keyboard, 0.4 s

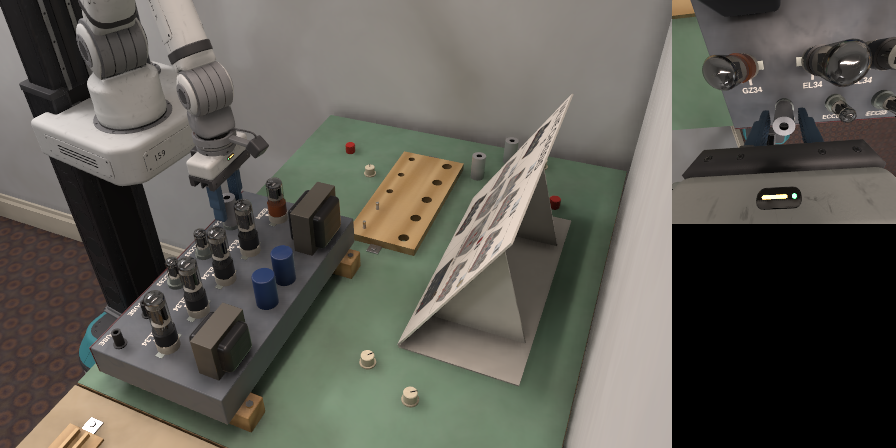R -223 663 891, 0 100 0, -43 0 -90, 40. Base. Camera 795, -3 62 78, 100 6 0

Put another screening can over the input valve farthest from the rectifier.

> r21
